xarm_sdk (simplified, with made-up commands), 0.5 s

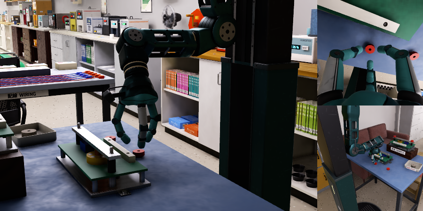R 291 79 886, 0 0 -100, -16 -99 0, 43, tips 0 -30 153, 25 15 152, -25 15 152. Base. Camera 681 1061 1202, -40 -89 -21, -91 41 -1
arm.set_servo_cartesian([291.5, 78.7, 886.4, -179.8, -0.2, -9.5])
arm.set_gripper_position(245)
arm.move_thumb(0.0, -30.0, 152.6)
arm.move_index(25.5, 14.7, 152.2)
arm.move_middle(-25.4, 14.7, 152.3)
base.move(0.0, 0.0, 0.0)

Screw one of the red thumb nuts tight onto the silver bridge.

arm.set_servo_cartesian([291.6, 77.3, 857.7, -180.3, 0.0, -9.5])
arm.set_gripper_position(157)
arm.move_thumb(0.0, -23.7, 152.6)
arm.move_index(21.6, 12.6, 152.3)
arm.move_middle(-21.5, 12.6, 152.4)
